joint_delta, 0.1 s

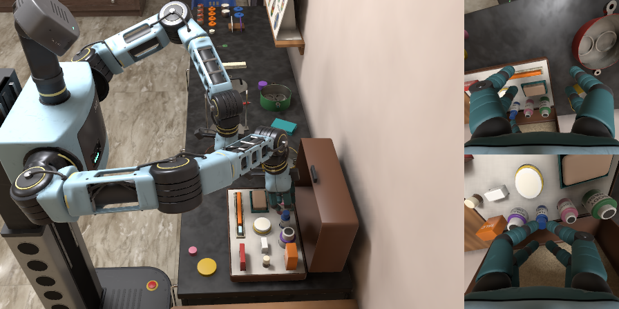R joints 102 10 -116 67 96 -68 -20, 602 -59 124, 24 -7 -97, 24 97 -1, 9, tips 19 -11 131, 19 14 131, -19 14 131, -19 -12 131. L joints 114 24 -119 102 -71 68 147, 450 70 143, 1 0 -100, 19 98 0, 81, tips 19 49 131, 19 -48 132, -19 -49 131, -19 49 132. Torso joints 710. Base. Camera 430 -828 1013, 3 74 -68, 100 -3 0

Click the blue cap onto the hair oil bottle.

R487497494494532501486492t500505500i500496500m500496500r500505500 L500500500499500500500501t500501500m500499500r500500500 B500500500
